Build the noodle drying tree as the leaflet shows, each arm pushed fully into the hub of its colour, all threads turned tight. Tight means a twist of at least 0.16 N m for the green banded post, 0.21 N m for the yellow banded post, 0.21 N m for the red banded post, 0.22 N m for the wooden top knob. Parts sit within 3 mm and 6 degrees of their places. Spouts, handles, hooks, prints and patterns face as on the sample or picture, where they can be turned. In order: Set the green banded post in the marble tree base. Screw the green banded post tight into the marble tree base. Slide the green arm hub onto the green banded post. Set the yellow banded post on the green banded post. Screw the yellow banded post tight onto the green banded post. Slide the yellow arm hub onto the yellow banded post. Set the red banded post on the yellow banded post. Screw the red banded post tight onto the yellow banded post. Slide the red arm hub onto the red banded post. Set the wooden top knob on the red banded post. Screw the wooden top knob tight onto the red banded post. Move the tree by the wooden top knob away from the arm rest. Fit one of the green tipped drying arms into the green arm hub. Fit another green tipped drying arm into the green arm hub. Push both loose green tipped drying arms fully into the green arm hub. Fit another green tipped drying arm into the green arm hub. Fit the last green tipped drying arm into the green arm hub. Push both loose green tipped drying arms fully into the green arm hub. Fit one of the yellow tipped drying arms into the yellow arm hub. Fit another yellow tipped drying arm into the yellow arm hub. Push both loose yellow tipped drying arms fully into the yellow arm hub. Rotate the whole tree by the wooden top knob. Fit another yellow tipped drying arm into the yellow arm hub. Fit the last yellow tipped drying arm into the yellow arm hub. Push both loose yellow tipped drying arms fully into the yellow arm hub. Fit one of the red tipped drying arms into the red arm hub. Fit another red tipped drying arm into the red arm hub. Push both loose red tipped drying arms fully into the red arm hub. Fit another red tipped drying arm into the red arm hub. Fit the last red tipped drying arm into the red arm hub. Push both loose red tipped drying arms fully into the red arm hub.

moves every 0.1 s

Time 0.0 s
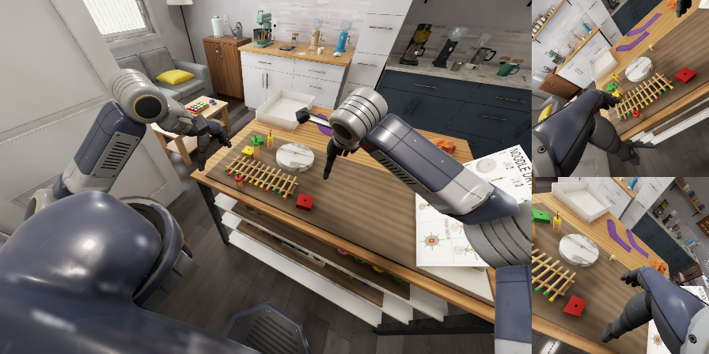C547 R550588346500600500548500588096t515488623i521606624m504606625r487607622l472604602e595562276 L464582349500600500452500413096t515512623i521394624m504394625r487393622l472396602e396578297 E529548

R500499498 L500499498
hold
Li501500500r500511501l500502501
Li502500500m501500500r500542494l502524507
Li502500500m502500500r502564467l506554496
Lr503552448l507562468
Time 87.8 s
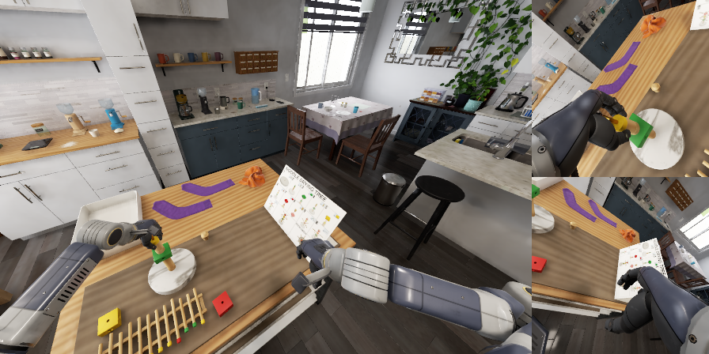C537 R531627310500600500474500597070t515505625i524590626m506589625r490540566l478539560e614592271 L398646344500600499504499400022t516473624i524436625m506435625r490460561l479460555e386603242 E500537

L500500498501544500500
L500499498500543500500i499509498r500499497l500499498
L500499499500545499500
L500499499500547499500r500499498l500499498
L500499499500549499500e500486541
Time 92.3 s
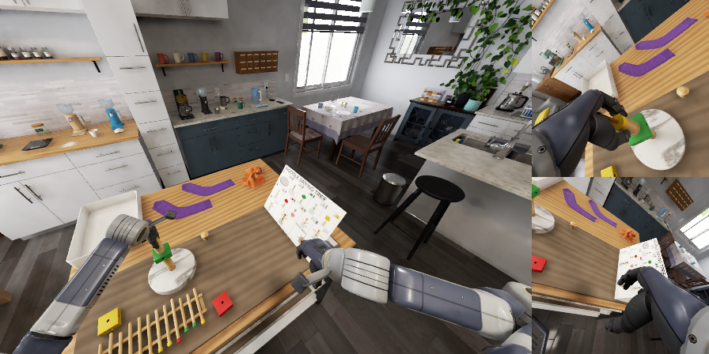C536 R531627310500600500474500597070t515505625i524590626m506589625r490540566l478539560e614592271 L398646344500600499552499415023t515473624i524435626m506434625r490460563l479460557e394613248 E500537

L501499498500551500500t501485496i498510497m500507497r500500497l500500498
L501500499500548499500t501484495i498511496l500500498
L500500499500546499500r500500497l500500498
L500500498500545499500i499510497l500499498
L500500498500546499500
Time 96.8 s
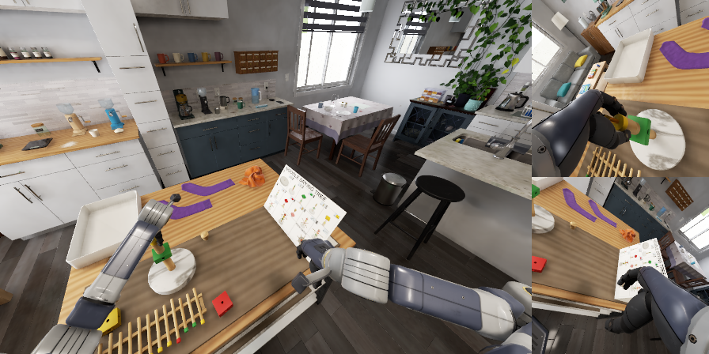C537 R531627310500600500474500597070t515505625i524590626m506589625r490540566l478539560e614592271 L397646344500600500594500467026t516474625i524434625m506433626r490460566l479461559e403617263 E500537

L501500498500544500500t500489497i499503499m500504498r500500498l500500498e488502463
L501500498500551499500t501483495i499505498m499508497r500500497
L500500498500553499500t500484495i499506498m500508497l501500497e485494463
L500499499501553500500i499507498m500509497r500500497
L500499499501551500500r500500497l501500497
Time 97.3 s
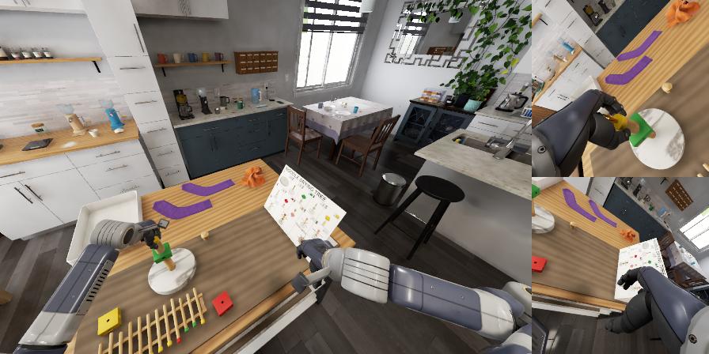C536 R531627310500600500474500597070t515505625i524590626m506589625r490540566l478539560e614592271 L398646344500600499527499404023t516471624i524434625m506433625r490460562l479461556e396616244 E500537

L500500499500550499500
L500500499500549499500r500500497l500500498
L500499499500549499500l500500498
L500499499501550499500r500499497l500500498
L501499500501551499500e490478534
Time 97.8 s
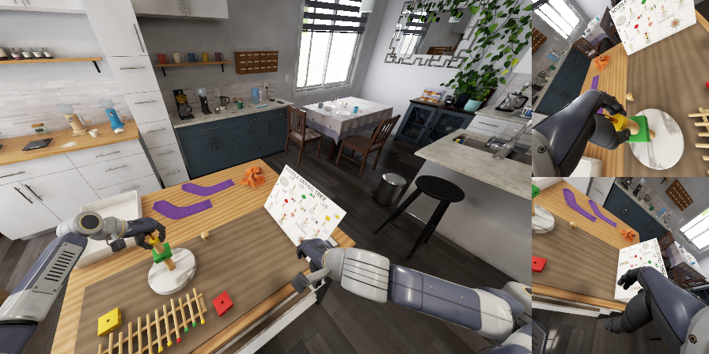C536 R531627310500600500474500597070t515505625i524590626m506589625r490540566l478539560e614592271 L397647344500600499446499416022t516471624i524434625m506433625r490460559l479461553e387605248 E500537

L501499500501553500500l500499498
L501499499501554500500
L502499499500554500500t499485496r500499499
L502499500500553500500e513469558
L502499499500545500500
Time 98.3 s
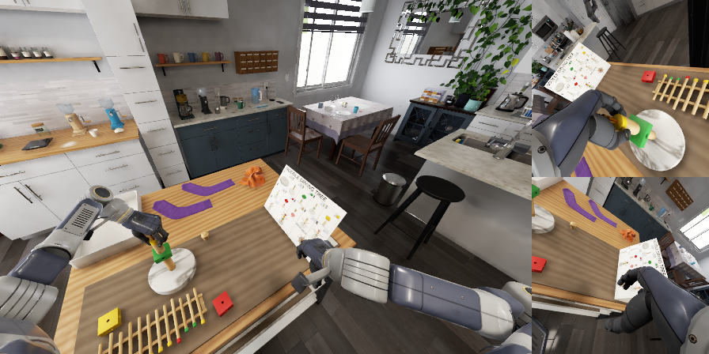C537 R531627310500600500474500597070t515505625i524590626m506589625r490540566l478539560e615592271 L397646344500600500400500508022t517472624i523434625m506434625r490459557l479460551e389590274 E500537

L502498499500534500500r499499499l500499499
L502498499500520500500
hold
hold
L502499498500499501500t498487496i500505499m500506498r500499500
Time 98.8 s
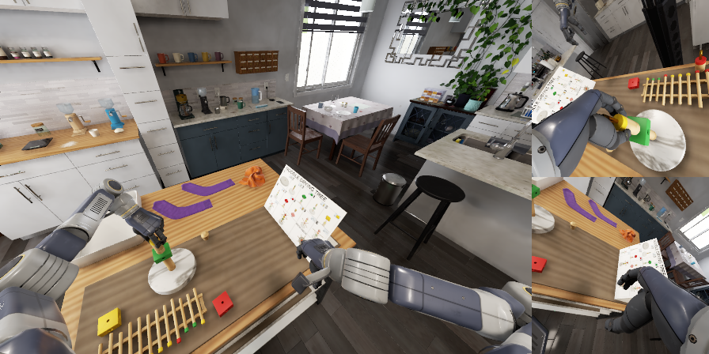C537 R531627310500600500474500597070t515505625i524590626m506589625r490540566l478539560e615592271 L397646344501600500405501532023t517472624i524434625m506434625r490458556l478459551e393586284 E500537

L502499498500495501500t499495499i500502500m500502499
L502499499500485500500t500501500i500499500m500499500r500501500
L502499499500474500500t500502500i499498500m500498500r500501500
L501500498500461500500t501502500i499496500m500497500e484519459
L501500497500451500500t501503500i500495500m500495500
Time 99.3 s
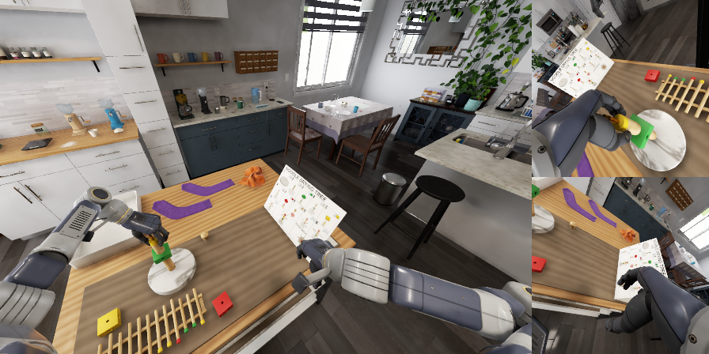C537 R531627310500600500474500597070t515505625i524590626m506589625r490540566l478539560e614592270 L397647343500600499401500484029t516476625i523431625m506431625r490458556l478459551e388591272 E500537

L501499497500447500500t500505500m500495500r500501504l500500503
L501499498500446501500l500501503e497524448
L501499499500445500500t499502499i500499500r500501507l501502506
L502500499500446500500i500499500l500501503e512528463
L502499500500448500500t499500500r500500504
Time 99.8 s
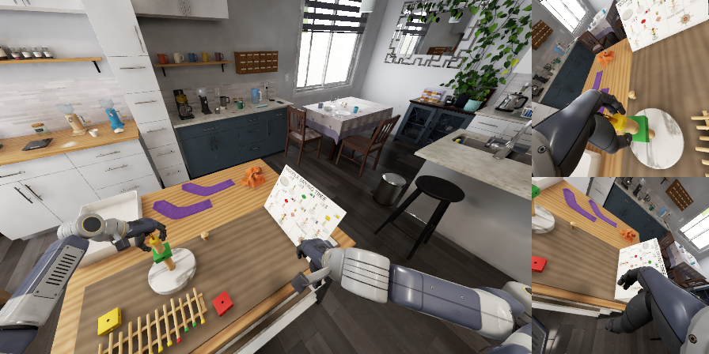C536 R531626310500600500474500597070t515505625i524590626m506589625r490540566l478539560e614592271 L398647344500600499462499408037t516479624i524428625m506427625r490460563l478460556e388606246 E500537

L502498500501450500500r500500502l500500502
L501499500501450500500r500500502
L501499499500450500500r500500502
L501499499499449500500l501500502
L500500499499447501500
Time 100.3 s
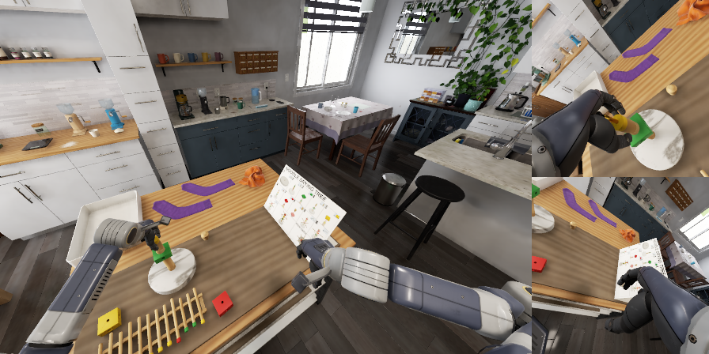C536 R531626310500600500474500597070t515505625i524590626m506589625r490540566l478539560e614592271 L398646344501600500554500416038t515480624i524427625m506427625r490460566l479461559e398617245 E500537

L500500499499446501500
L500500499499446501500e513499544
L500500499499452501500
L500500498499461501500t500499500
L501500498499476500500t500495500i500504500m500505500
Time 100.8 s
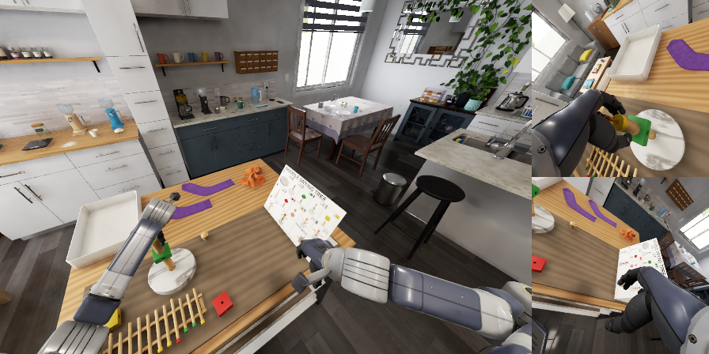C537 R531627310500600500474500597070t515505625i524590626m506589625r490540566l478539560e614592271 L398646344500600501599500485037t515479624i524428625m506427625r490460566l479460559e405618265 E500537

L501499498499492500500
L500499498499501500500t500495500i500504500
L500500498500504500500t500495500i500504500m500505500
L500500499500511500500i500504500m500505500e494499492
L500500499500521500500t499495500i500504500m501500500
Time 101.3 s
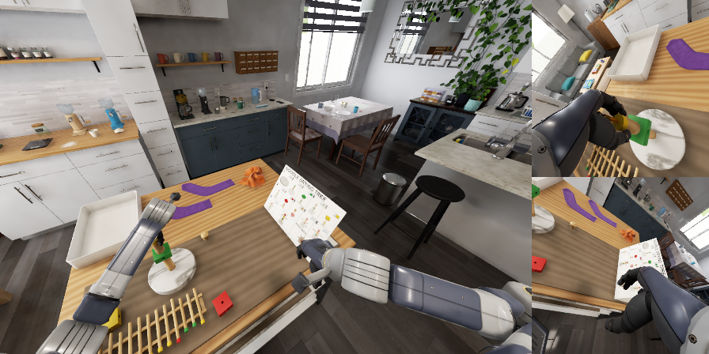C537 R531627310500600500474500597070t515505625i524590626m506589625r490540566l478539560e614592271 L397646344500600500597500476025t516474625i524433625m506434626r490460566l479460559e405618265 E500537

L500500499500534500500t500496499i500501500m500501499
L501500498500546499500t500490497i499503499m500504498r500500497l500500498e489503462
L500499498500552500500t500486495i499505498m499508497
L500500498500554500500t500485495i499506498r500500497l501500497e484493465
L500499499501553499500t499486496m500508497r500500497
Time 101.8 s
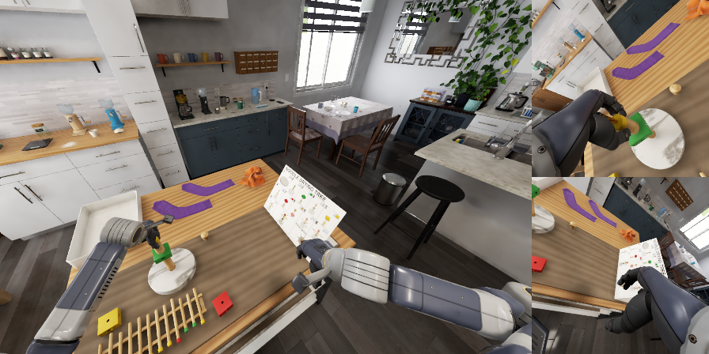C536 R531627310500600500474500597070t515505625i524590626m506589625r490540566l478539560e614592271 L398647344500600499541499409023t517471624i524434625m505433625r490460563l479460557e399618247 E500537

L499499499501551499500i499506498m500509497r500500497l501499498
L499499499501549500500r500500497l500500498
L500499499500549500500t499486496r500500497l500500498
L500499499500549499500
L500499500500550499500i499506499r500499497l500499498
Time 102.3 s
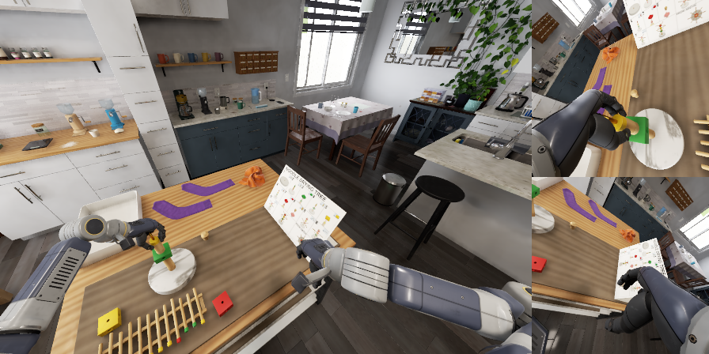C536 R531627310500600500474500597070t515505625i524590626m506589625r490540566l478539560e614592271 L398647344499600499460499409022t517471624i523435624m505433625r490460559l479460554e389607245 E500537

L500499500501551499500
L500499500501553499500e493474545
L501499500500554499500t498486496r500499498l500499498
L501499500500554500500
L501499500500552500500
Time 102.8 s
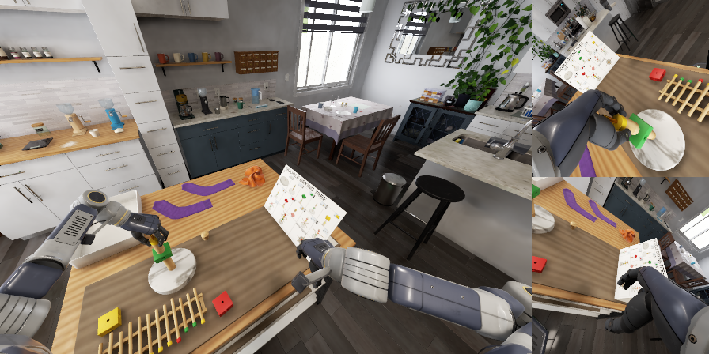C536 R531626310500600500474500597070t515505625i524590626m506589625r490540566l478539560e614592271 L397647344500600500400500494022t517471624i523435625m505434625r490458556l478458551e387594269 E500537

L502498500500543500500r499498499
L503498500500532500500
L503498500500517500500
hold
Lt496485496m501507498
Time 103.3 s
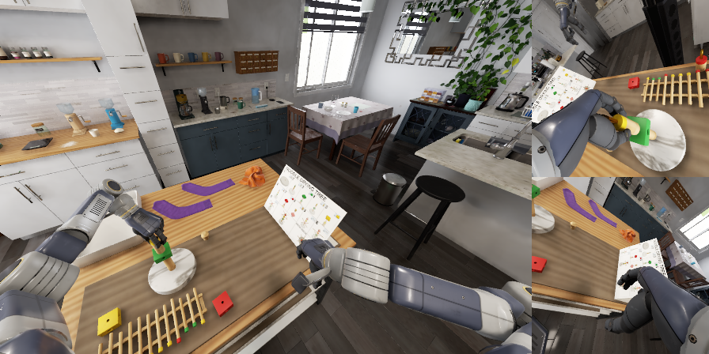C537 R531626310500600500474500597070t515505625i524590626m506589625r490540566l478539560e614592271 L397646344501600500405501532022t517472624i523435625m505434625r490457556l478458551e393587284 E500537

hold
Lt497490497i500504499m500505498
Lt500497499i500501500m499502499
L503499500499495501500t501501500i500499500m499500500e499498498
L503499500499484501500t501502500i499497500m500498500
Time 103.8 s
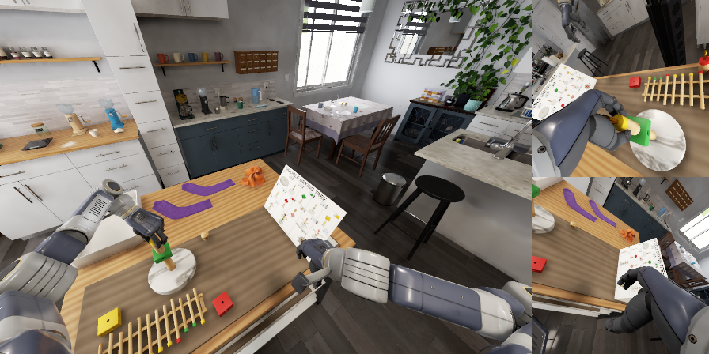C537 R531627310500600500474500597070t515505625i524590626m506589625r490540566l478539560e614592271 L398647344500600500403500526026t517474624i524434625m505433625r490457556l478458551e393587283 E500537

L502499499500472500500t500503500i500496500m500496500
L501499498500460500500t499504500i500495500m500495500e484521457
L500499497500450500500t499504500m500496500r500501502l500501501
L500499497500446500500t498503500i500497500r500502506l501502505e492527445
L500499498500446500500r500502505l500502504
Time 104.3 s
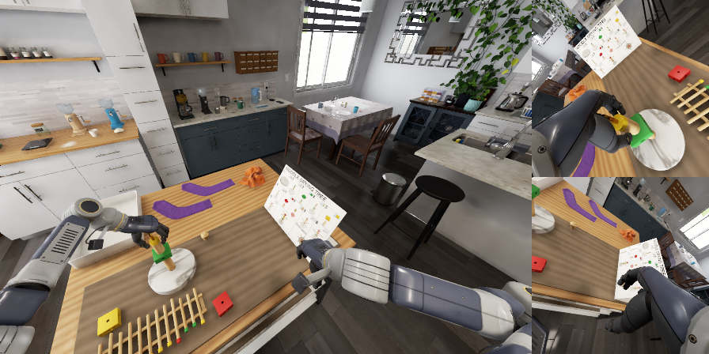C536 R531626310500600500474500597070t515505625i524590626m506589625r490540566l478539560e615592271 L397647344500600499417500444036t516479624i524428625m506428625r490459559l478460554e386598260 E500537

L502499499500447500500t499500500m501499500r500501507l501501506
L503499500500449500500r500501505e514528466
L502499500500450500500l501500504
L501499500500450500500r500500502l500500502
L501499499500450501500
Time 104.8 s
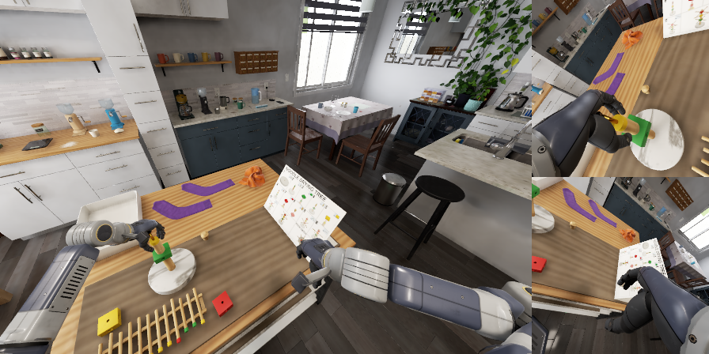C536 R531627310500600500474500597070t515505625i524590626m506589625r490540566l478539560e614592271 L397647344501600499499499400037t515479624i524427625m507427625r490460565l479461559e392612243 E500537

L501499499500451501500
L501499499500450500500
L500500499500447500500
L500500499499445501500e515505538
L500500499499445501500
